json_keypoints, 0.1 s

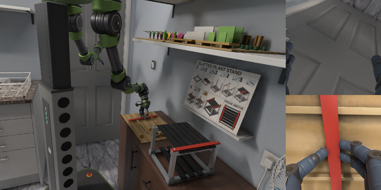R 516 -114 831, 0 0 -100, 22 98 0, 17, tips 0 -17 145, 12 17 147, -12 17 147. L 531 686 1110, 33 34 -88, -94 6 -33, 126, tips 0 75 145, 12 -74 147, -12 -74 147. Base. Camera -440 -1066 1471, 66 68 -32, 73 -67 8
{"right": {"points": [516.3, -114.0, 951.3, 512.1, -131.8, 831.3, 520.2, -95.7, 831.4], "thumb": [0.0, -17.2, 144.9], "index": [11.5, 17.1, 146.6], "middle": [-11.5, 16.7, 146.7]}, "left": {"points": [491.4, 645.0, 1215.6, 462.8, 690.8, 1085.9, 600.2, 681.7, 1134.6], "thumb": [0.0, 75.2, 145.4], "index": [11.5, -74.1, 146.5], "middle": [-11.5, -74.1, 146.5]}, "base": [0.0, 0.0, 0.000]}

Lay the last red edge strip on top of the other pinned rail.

{"right": {"points": [513.9, -118.9, 968.8, 511.4, -129.5, 848.7, 516.2, -107.8, 848.8], "thumb": [0.0, -5.8, 141.0], "index": [11.5, 8.7, 144.0], "middle": [-11.5, 7.0, 143.5]}, "left": {"points": [491.4, 645.0, 1215.4, 462.8, 690.9, 1085.7, 600.2, 681.7, 1134.5]}, "base": [-0.1, 0.0, 0.000]}
